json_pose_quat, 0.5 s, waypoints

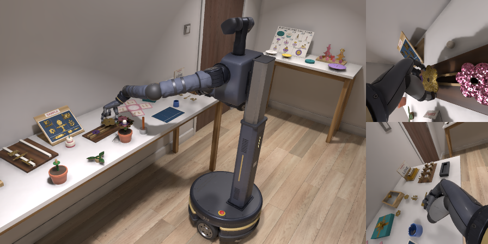R 423 -90 122, 87 10 -49, 4 -99 -13, 0, tips 21 44 81, 17 48 125, 7 44 75, -10 40 66, -22 39 59. L 607 527 54, -23 40 -89, -85 -53 -2, 46, tips 15 -6 124, 15 -89 126, 6 -45 63, -10 -43 56, -22 -42 51. Base. Camera -756 1600 1005, 52 -70 -49, -79 -61 4
{"right": {"position": [0.423, -0.090, 0.122], "rotation": [0.066, -0.863, 0.013, -0.500], "gripper": 0.000, "thumb": [0.021, 0.044, 0.081], "index": [0.017, 0.048, 0.125], "middle": [0.007, 0.044, 0.075], "ring": [-0.010, 0.040, 0.066], "little": [-0.022, 0.039, 0.059]}, "left": {"position": [0.607, 0.527, 0.054], "rotation": [0.124, -0.851, 0.470, 0.202], "gripper": 0.046, "thumb": [0.015, -0.006, 0.124], "index": [0.015, -0.089, 0.126], "middle": [0.006, -0.045, 0.063], "ring": [-0.010, -0.043, 0.056], "little": [-0.022, -0.042, 0.051]}, "base": [0.000, 0.000, 0.000]}

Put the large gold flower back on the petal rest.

{"right": {"thumb": [0.022, 0.044, 0.081], "middle": [0.006, 0.044, 0.075], "ring": [-0.010, 0.040, 0.067]}, "left": {"position": [0.607, 0.526, 0.038], "rotation": [0.125, -0.854, 0.465, 0.197], "gripper": 0.031, "thumb": [0.016, -0.028, 0.123], "index": [0.016, -0.066, 0.124], "ring": [-0.011, -0.042, 0.056], "little": [-0.021, -0.041, 0.051]}}
